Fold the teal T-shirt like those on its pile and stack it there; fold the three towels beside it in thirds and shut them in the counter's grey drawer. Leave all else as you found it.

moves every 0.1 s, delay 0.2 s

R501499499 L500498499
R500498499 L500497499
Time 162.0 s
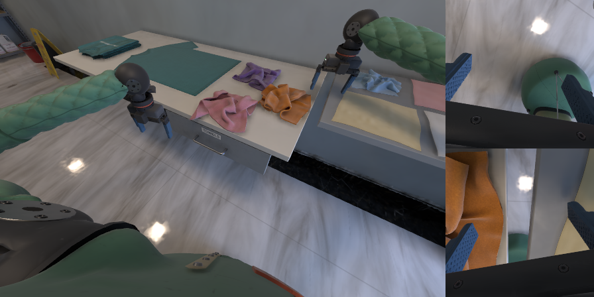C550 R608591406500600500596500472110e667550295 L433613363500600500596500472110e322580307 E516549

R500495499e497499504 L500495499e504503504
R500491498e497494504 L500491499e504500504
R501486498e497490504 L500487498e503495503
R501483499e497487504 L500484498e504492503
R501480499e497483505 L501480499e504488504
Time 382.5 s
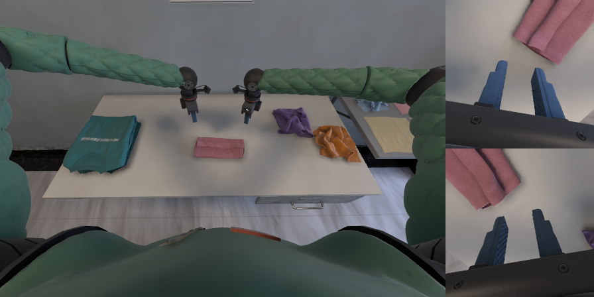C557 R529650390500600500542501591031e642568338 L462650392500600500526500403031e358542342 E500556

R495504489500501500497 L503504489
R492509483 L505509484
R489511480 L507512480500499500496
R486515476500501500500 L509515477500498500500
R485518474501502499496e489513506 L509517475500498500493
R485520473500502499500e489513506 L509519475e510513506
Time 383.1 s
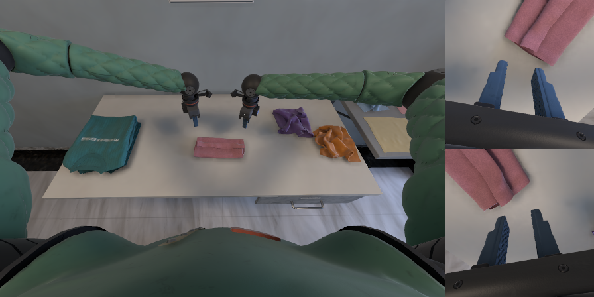C557 R526654384500600499543501590028e641570338 L464654387500600500526500404031e359544342 E500556

R486520475500502500497e488515505 L509521476500499500497e511514507
R486523477500502500500e489518504 L509523477500498500500e511517509
R487526478500502500496e488520504 L509525479500497500497
R489527482500502500500 L507527482
R491529484500503500497 L506530484500498500496
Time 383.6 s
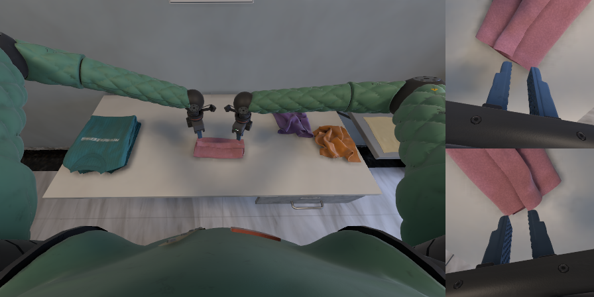C557 R519665372500600500546500589021e636577340 L469665375500600500529500404021e362550345 E500556

R493531488500503500500 L505531489501498500500
R496533492 L503533493501498500500e512522506
R499533498501501500500 L502533498
R500532504 L501532504
R500521516e490509503 L501521515
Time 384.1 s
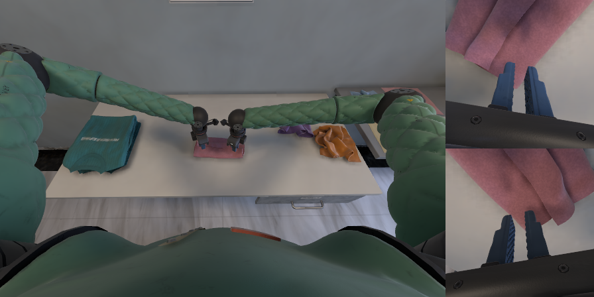C557 R514680365501600500550500587014e632587340 L472680369500600500533500406014e366560347 E500556

R501509527e489501507 L501509527
R502500534e490496508 L501500533
R502499534e490499507 L501499533
R501498534e488498508 L502497534
R501498535 L502498535
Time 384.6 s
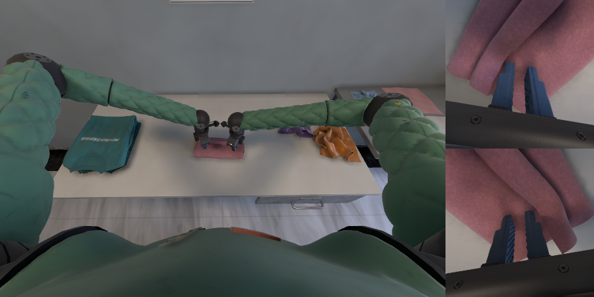C557 R515690375501600500550499587014e628591341 L472690378500600500533500406014e371566349 E500556

R501498535 L501498535
R502496534 L501497532e515505507
R501486527 L501487527e513498507
R501475519500501500504 L501475519500499500504e506491504
R501466511500503500500 L500466511500498500500e501486502
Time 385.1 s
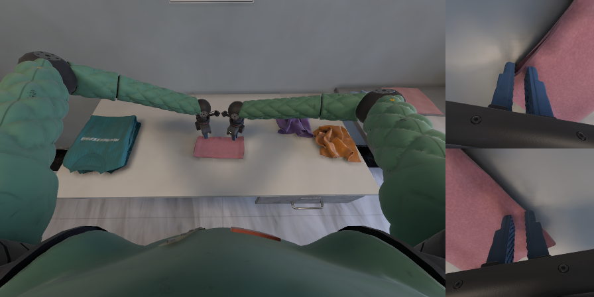C557 R516690393501600500550500587014e623589344 L473690396500600500533500406014e376566352 E500556

R502464504500505500508 L499463503500497500507
R504462501501507500500 L497462501501495500500
R507464501500508500504e505486501 L495464499500495500505
R509464501500508500500e507484500 L493465500500495500500
R511465501500507500504e508485499 L492465500500495500504
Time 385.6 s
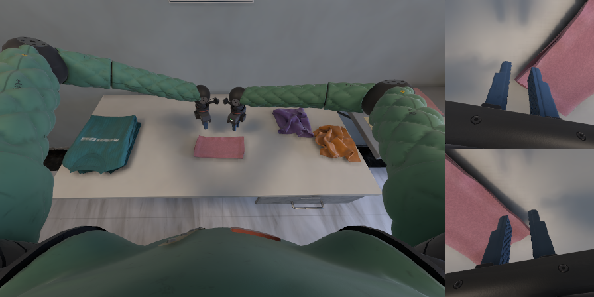C557 R517675399501600500556499583022e625582345 L472675402500600500537500407022e374557351 E500556

R513465500500507500500e508487498 L491465500500495500500
R514467499500507500503e509488497 L490467499500495500500
R513469499500506500500 L489469499500496500500
R512472499500505500500 L490472499500497500504
R510478499499504500500 L492478499499497500500e499492499
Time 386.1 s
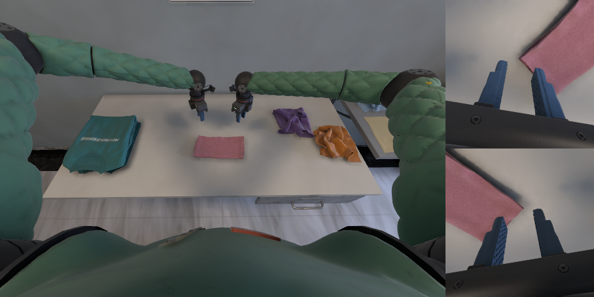C557 R522658399500600500566499575033e632573343 L468658402500600500546500411031e367548348 E500556

R507484499500503500500 L495484499
R504491500 L497491500500499501500
R502496499
hold
hold
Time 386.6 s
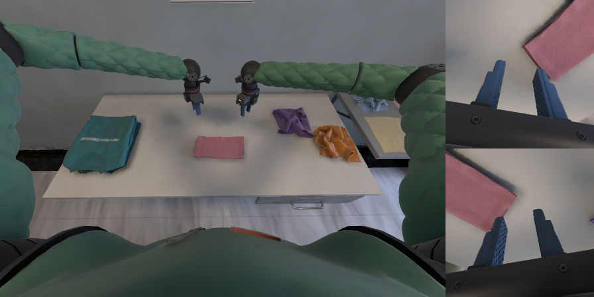C557 R527648400500600501571499571033e637569341 L465648403500600500549500413035e363542345 E500556

L500498498
B500496500
B500490500
B500482500
L503498499500500500500 B501474500
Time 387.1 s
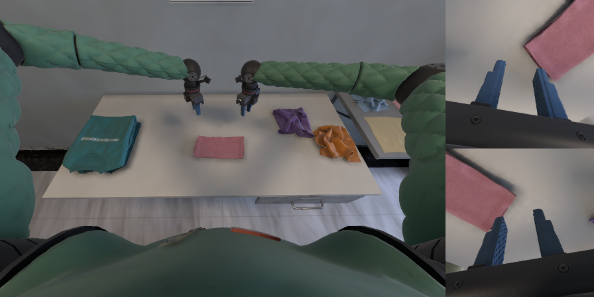C557 R527648400500600500571499571033e638568341 L465648402500600500549500413035e364542345 E500556

B501466500
B501458500
B501454500
B501448500
B501444500
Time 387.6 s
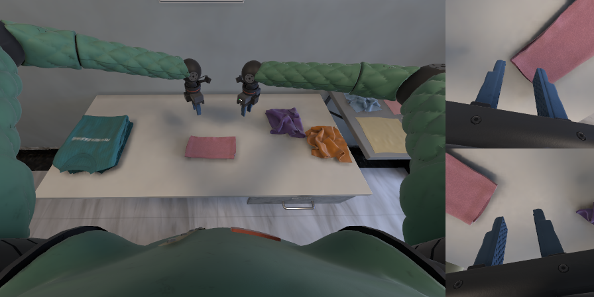C557 R528648400500600500571499571033e638568341 L465648402500600500549500413035e365542345 E500556

B502440500
B502439499
B501436499
B501435499
B502438500
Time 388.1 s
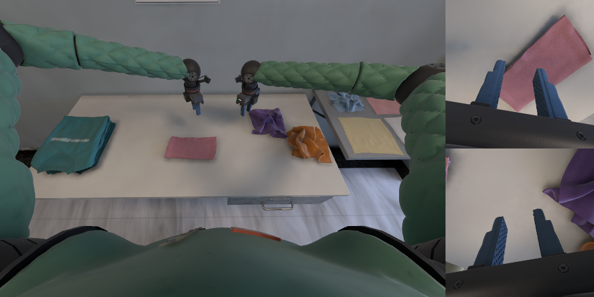C557 R527648400500600500571499571033e637568341 L465648403500600500549500413035e363542345 E500556

B502438499
B501443500
R498499499 B501447499
B501452500
B501457499
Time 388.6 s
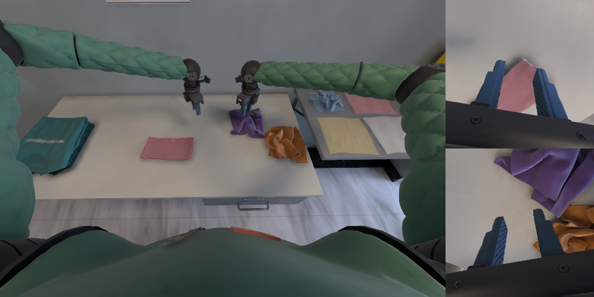C557 R527648400500600500571500571033e636568341 L464648402500600500549500413035e362542345 E500556

B501463500
B501471500
B500479500
B500487500
hold
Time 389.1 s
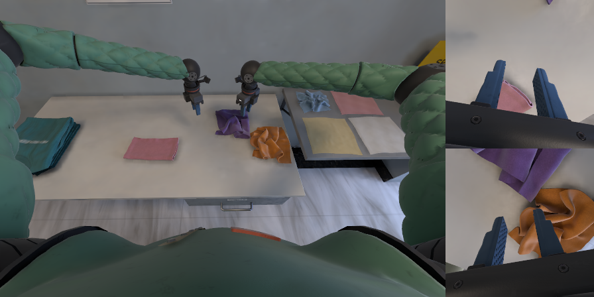C557 R526648400500600500571500571033e636568341 L464648402499600500549500413035e362542345 E500556

hold
hold
hold
hold
hold
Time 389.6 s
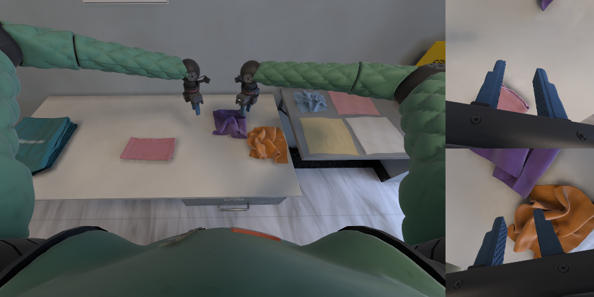C557 R527648400500600500571499571033e637568341 L464648402500600500549500413035e363542345 E500556

hold
hold
hold
R498498498500503500500 L500499502500501500500
R497499498500506500503 L500499505500503500503
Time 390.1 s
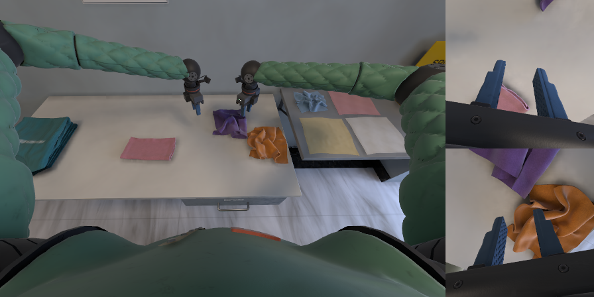C557 R527648400500600500571500571033e637568341 L464648402500600500549500413035e363542345 E500556

R496499497500510500500 L501499510500504500500
R495499497500513500504 L502499513500505500500
R494499497500516500500 L503499515500507500500
R493500497500518500500 L503499516501508500500
R492500497500518500500 L503499516501508500500
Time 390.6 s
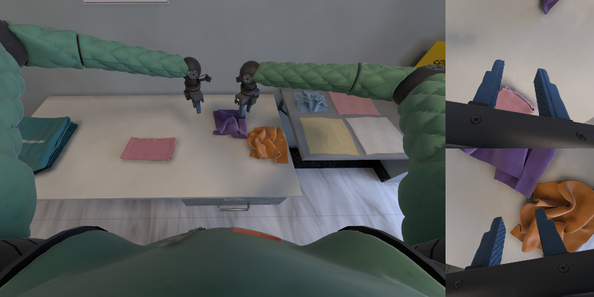C557 R526648399500600500579500561037e636570342 L465648406500600500545500411038e365543346 E500556

R491500497500518500503e489506506 L503500516500507500504e517506509
R490500497501518500500e488505507 L503500516500507500500
R490500497501518500500e489506506 L504500515500507500500
R490501497500518500500e488509506 L504501515501508500500
R490501497500518500500e488509506 L504501514501508500503
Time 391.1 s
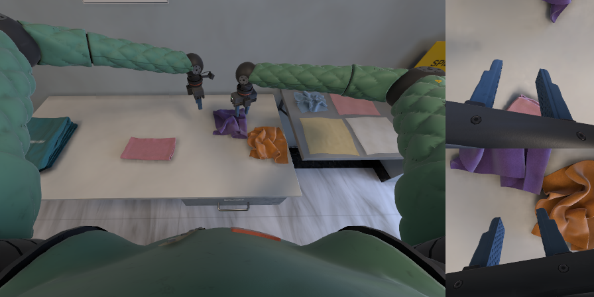C557 R521649398501600500595499533040e633571343 L467649415500600500532500405042e370544349 E500556

R490502498500518500500e488509506 L504502514500508500500
R489502498500518500503e488508506 L505502514500507500500
R489502498500518500500 L505502513500507500500
R489503498500518500504 L505502513501508500503
R489503498500518500500 L505503512501508500500
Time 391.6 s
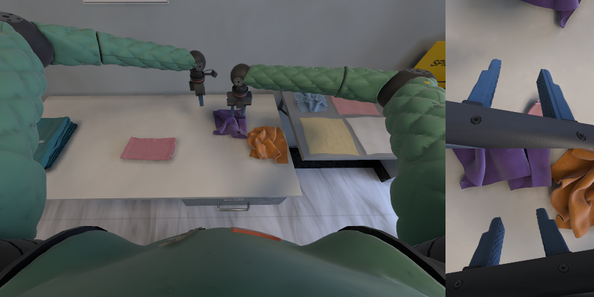C557 R516650397501600500600499501040e629574345 L469650423500600500519500402045e375546352 E500556

R488503498500518501506 L505503512501508500500
R487503498501519501500 L506503511500508500500
R488503499501518500500 L506503511500507500503
R488504498500518500500e484508507 L506504511500507500500
R487505499500518500500 L506504511500508500500
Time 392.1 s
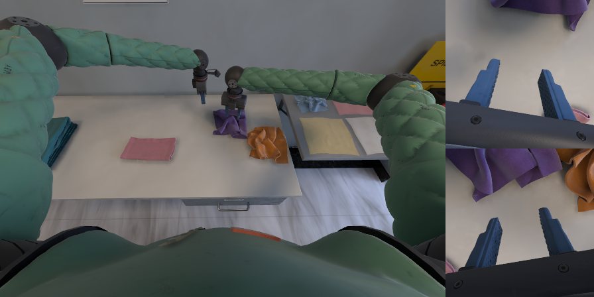C557 R510652397500600500595500468046e625579346 L471652430500600500505500400048e380549355 E500556

R487505499500518500500 L506504510501508500500
R487505498500518500503 L507504509501508500503e520511508
R488504499500518500500 L506505509500507500500e521512508
R487505499500518500504 L507505508500507500500e520513507
R487506499500518500500 L506506508500507500500e520515507
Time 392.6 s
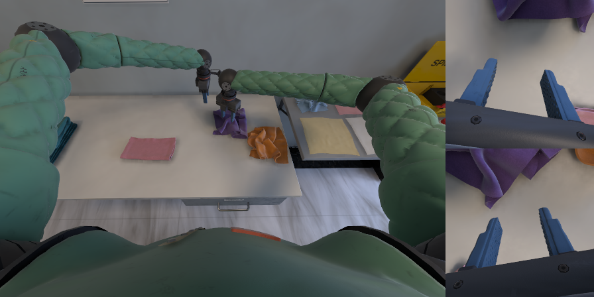C557 R504655397500600500580500440046e620582348 L474655436500600500491500400054e386552357 E500556

R487507499500519500500 L506507508501508500500e520516507
R487509501501518500500 L506509507501508500500e519517506
R486511503501518500500 L507512506501508500500e522517507
R486516505500518500500 L507516506500508500500
R486519506500518500500 L508518506500508500500
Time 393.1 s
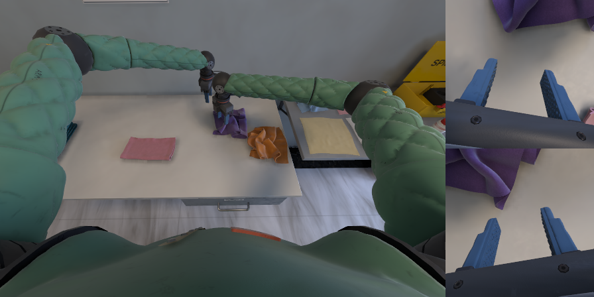C557 R497659397500600500556500417050e613587350 L478659441500600500478500402054e392555359 E500556

R486522507500518500500 L508521505500508500500
R485522508501518500500 L509521505501507500500
R486521508501517500500e477516502 L508521504501507500500
R487519507501515500500e478514502 L508519503500506500500
R490514506501511500500e481512502 L505515501500505500500
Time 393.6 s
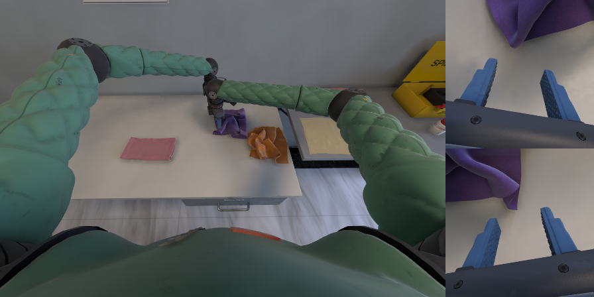C557 R490670401500600499527499404050e604595351 L482670444500600500465500406054e399563361 E500556

R493511503500508500500e485511501 L504510500501504500500
R496503502500505501500 L502503500501502500500
R498500499
R501498499501500500500
hold
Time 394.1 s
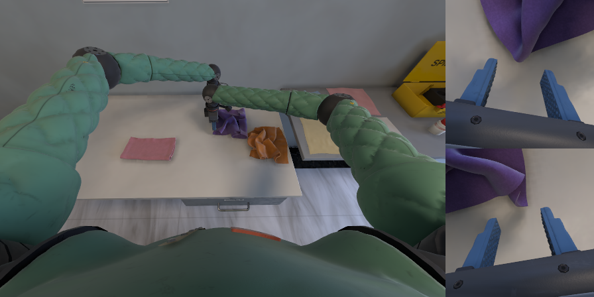C557 R485677404500600499508499400050e598600351 L484677445500600500457500410054e404568361 E500556

hold
R500499499
hold
R501499499 L501498500
hold
L501498499
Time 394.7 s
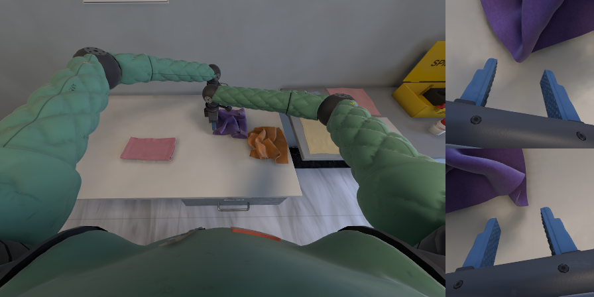C557 R485677404500600500508500400050e598600351 L484677445500600500457500410054e404568361 E500556

hold
hold
R500503499
R500507498500501500495
R500513497500502500500
R500517497500503500492
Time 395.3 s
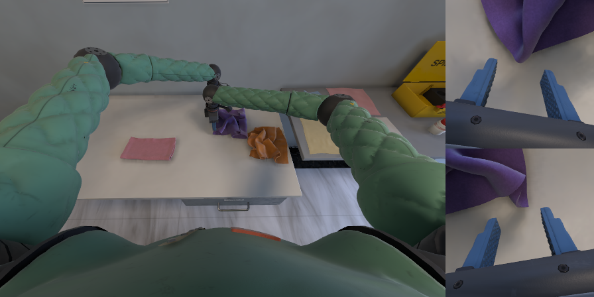C557 R485679404500600500508500400050e598600351 L485677446500600500457500410054e404568362 E500556

R500521497500503500500
R499522498500503500500
R500522498e489511498
R500519499
R500513499
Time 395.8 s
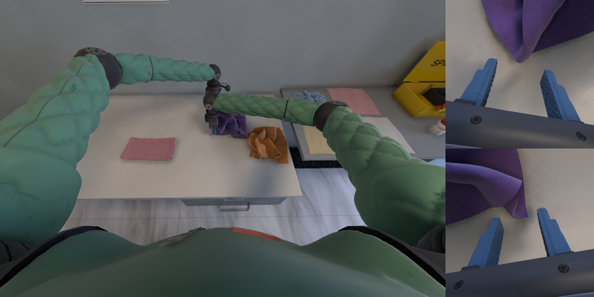C557 R485689403500600500503500400042e597605349 L485677446500600500457500410054e404568362 E500556

R500510498
hold
R500501499
hold
hold
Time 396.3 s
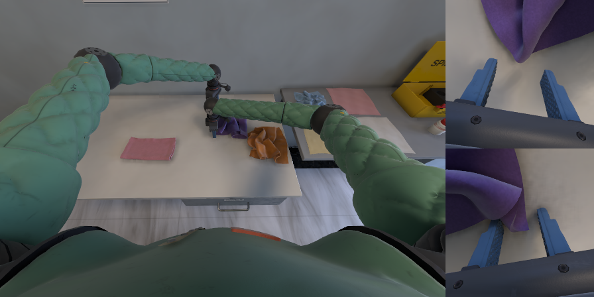C557 R485695403500600500503500400042e595608348 L485677446500600500457500410054e404568362 E500556

R500498499500500500486
hold
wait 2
R500498499500500500490
R500498499500500500490
R500499499500500500495
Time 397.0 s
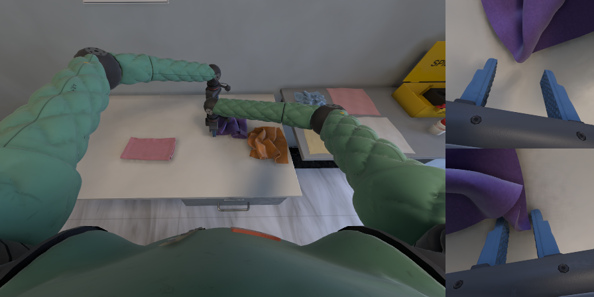C557 R485695403500600500503500400028e595608348 L485677446500600500457500410054e404568362 E500556

hold
hold
hold
R500498499500500500493
R500498499500500500493
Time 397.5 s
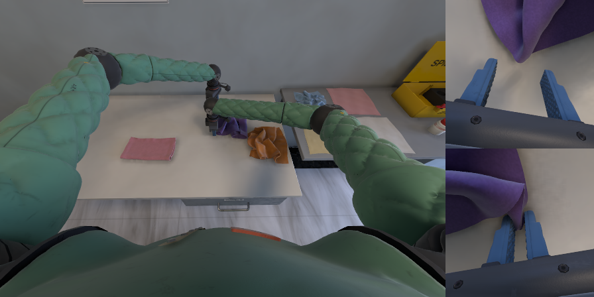C557 R485695403500600500503500400013e595608348 L485677446500600500457500410054e404568362 E500556

hold
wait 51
R500495496500498500500 L501498498500499500500
R500491492500495500500 L501499497500497500494
R499487488501492501500 L501499495500494500500
R498484485501490500500 L501499494500493500487
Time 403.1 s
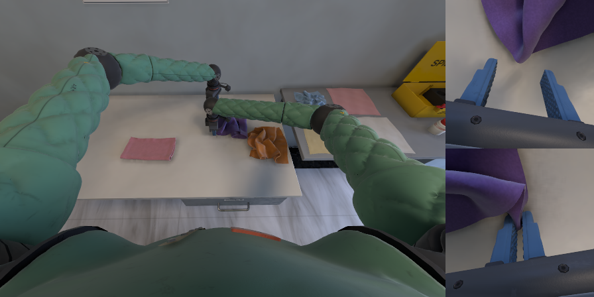C557 R485694402500600500505499400008e595608348 L485677445500600500458500409054e404568361 E500556

R497485482500488500500 L501498492500491500500e509503502
R497487479500486500500 L501499490500490500497e508505502
R498493477500485500500e501495502 L501499489500490500500e505506500
R497497476500485500500 L500501487500490500500
R497499475499485500500 L499501486500489500500
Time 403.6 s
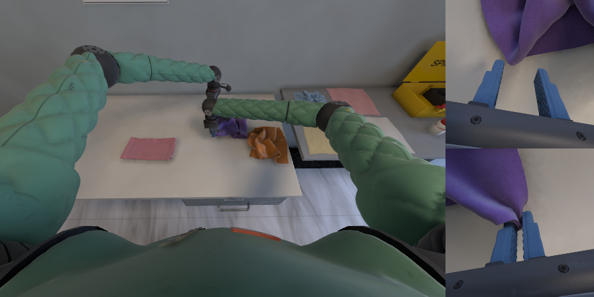C557 R484688394500600501525501403008e599605349 L485678442500600500472500404038e403567362 E500556

R497499475499485500500 L499502484500489500497
R498499477500486500500 L500502484500490500500
R498498478500488500500 L501502484500492500500
R499498482500490500500e499499501 L501502486500494500500
R499499487500493500500e497498502 L500501490500495500500
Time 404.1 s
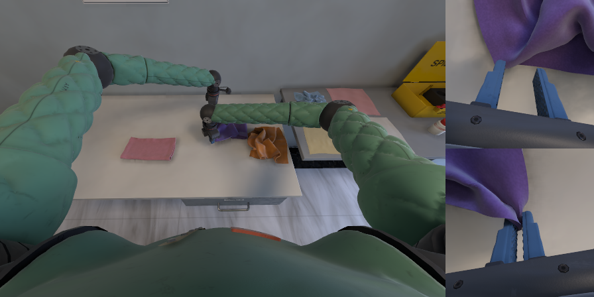C557 R482688383500600500550501413008e601604349 L485680435500600500490500400035e399567360 E500556

R500499493500496500500 L500500494
hold
hold
hold
hold
L499498496500499501500
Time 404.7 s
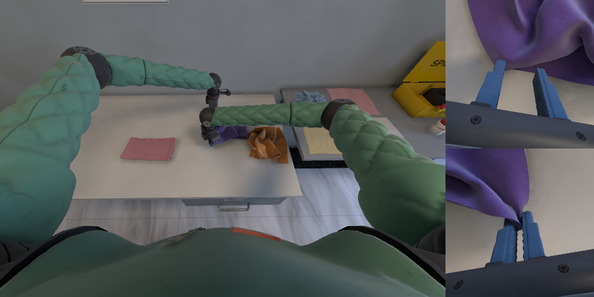C557 R482688378499600500557501418008e602603349 L485681432500600500496500400035e397567360 E500556

L498499492
L497501487500498500500e503504501
L497503484500498500500
L496505482500497500500
L496507480500497500500
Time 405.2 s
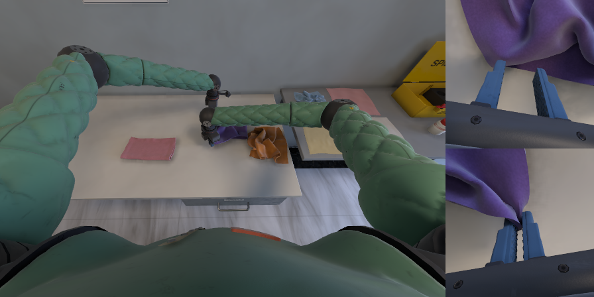C557 R482688378499600500557500418008e602603349 L484681429500600500498500400035e396566360 E500556

L496508480500496500500
L496510481500496500500
L497514487500496500500
L499516493500496500500e509515501
R500499499 L500515500
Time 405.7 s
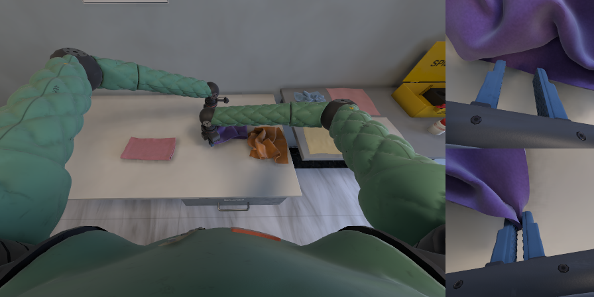C557 R482688378499600500557501418008e602603349 L482686420500600500504500400035e391567358 E500556

L500512506
L500508513
L499501518500500500497
L499498518500500500496
L500498516
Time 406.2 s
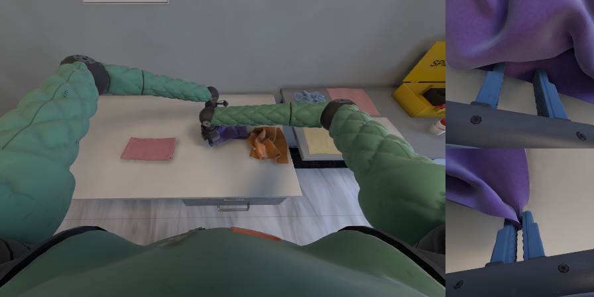C557 R482688378499600500557500418008e601603349 L482693423500600500507500400035e394572358 E500556

L500499513500500500503
L500499509
L500498504e511505502
hold
hold
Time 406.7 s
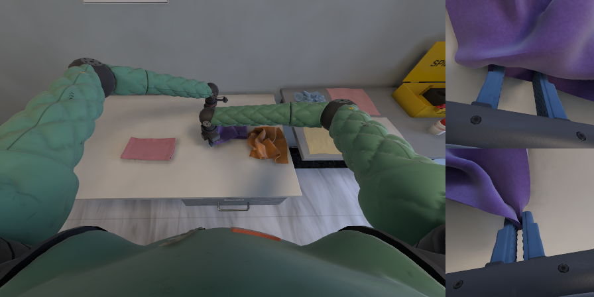C557 R482688378499600500557500418008e601603349 L481693430500600499507499400034e397574359 E500556

hold
L500499499
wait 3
L500499499
L499502499
L499504500
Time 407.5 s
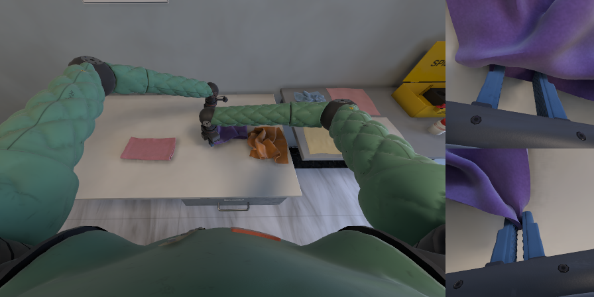C557 R482688378499600500557500418008e601603349 L481693430500600499507499400034e398573359 E500556

L499505500
L499504500
hold
L499502499501500501492
L499501497
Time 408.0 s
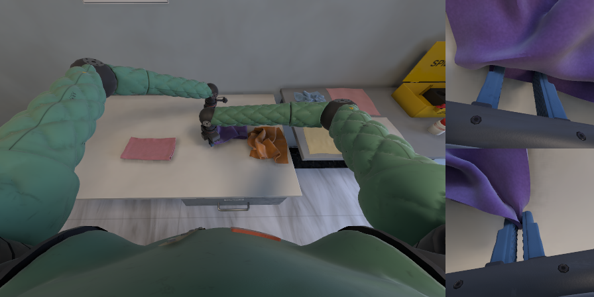C557 R482688378499600500557501418008e601603349 L481695431500600499507499400034e398574359 E500556

L499501496500500500490
L499502494500500500490
L500501494500500500490
L500501493
L500501494500500500492
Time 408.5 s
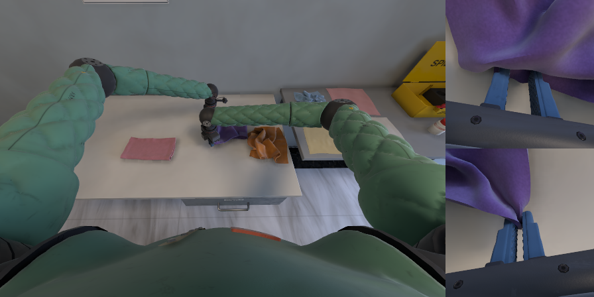C557 R482688378499600500557500418008e601603349 L481694430500600500507500400023e397574359 E500556

L500501494
L500501495
L500501495499500500495
hold
hold
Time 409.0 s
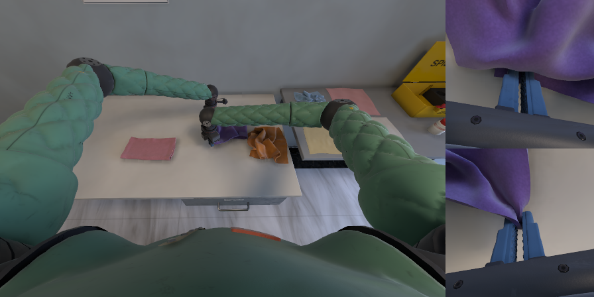C557 R482688379499600500557501418008e601603349 L481694428500600500507500400005e396574359 E500556

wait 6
L500497498
L500492498
L500488498
L501487498
L501490499
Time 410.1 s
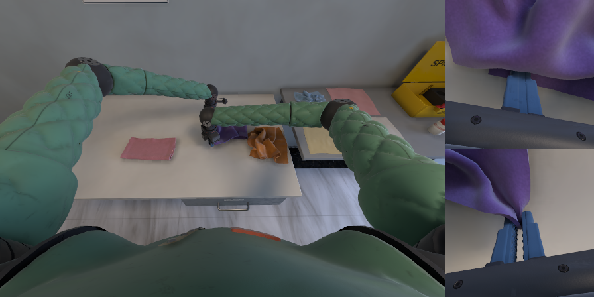C557 R482688378499600500557500418008e601603349 L481693427500600500507500400000e395573358 E500556

hold
L500498499
hold
L500499499500500501520
L499502497501502501500
L499505496501504500540
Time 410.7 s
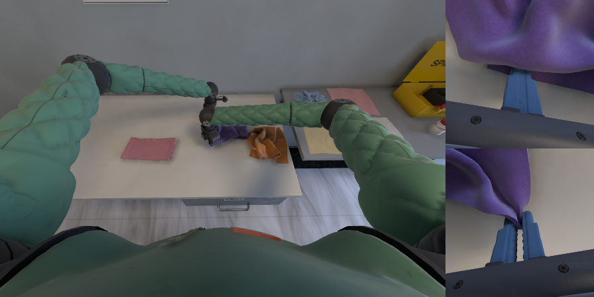C557 R482688378499600500557500418008e601603349 L481690427500600499507499400000e394572358 E500556

L499506497501503500525
L500504499500501500515
hold
L500500500
hold
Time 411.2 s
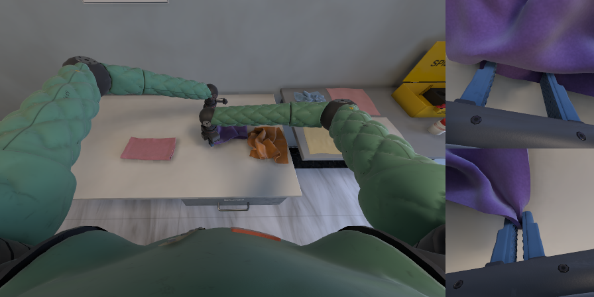C557 R482688378500600500557500418008e602603349 L481693427499600500503500400055e395573358 E500556

L500499500
hold
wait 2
L501501499
L501503499
L501505499
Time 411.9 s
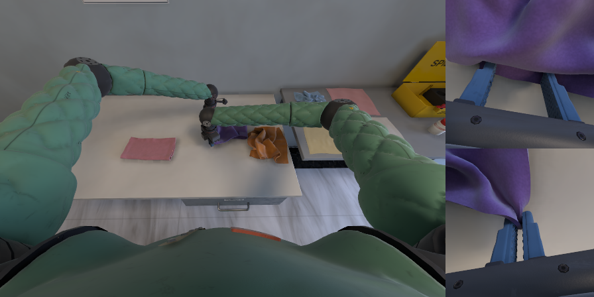C557 R482688378499600500557500418008e602603349 L481693427500600500503500400055e395573358 E500556

L500504499
L500503498
hold
L500502498
L500502498500500500495
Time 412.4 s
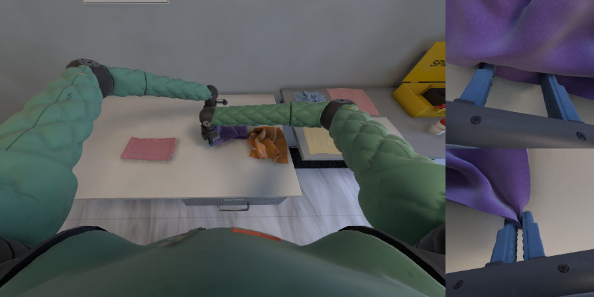C557 R482688379499600500557501418008e601603349 L481694428500600501503501400055e395574359 E500556

hold
L500502497499500500490
L500501497
L500501497500500500497
L501501496
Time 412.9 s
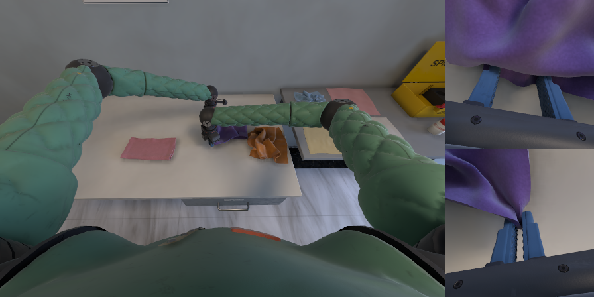C557 R482688379499600500557500418008e601603349 L481694427500600500503500400044e395574358 E500556

L500502496500500501495
L500502496
L500501496500500500495
hold
L500502497500500500496
